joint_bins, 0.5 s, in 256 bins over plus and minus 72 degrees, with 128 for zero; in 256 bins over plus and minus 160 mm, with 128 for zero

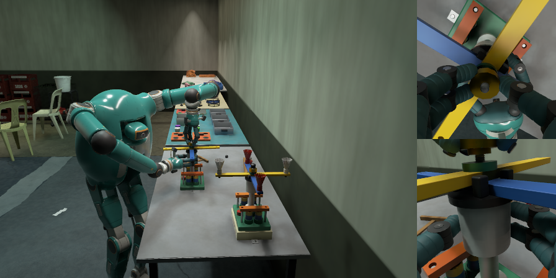R joints 91 40 -109 105 81 37 83, 392 136 945, 8 100 0, 100 -8 0, 42, tips 0 -31 145, 12 28 146, -12 28 147. L joints 101 65 -70 118 -76 91 59, 392 142 1023, -1 -1 -100, 95 -31 0, 20, tips 0 19 145, 12 -17 146, -12 -19 146. Torso joints 465. Base. Camera 1394 -1024 1506, -58 76 -29, 79 61 1

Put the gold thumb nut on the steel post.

128 128 128 128 128 128 128 56 128 128 128 128 128 128 128 128 128 123 126 135 129 125 133 25 9 128 128 128 128 128 128 128 128 128 128 128 128 128
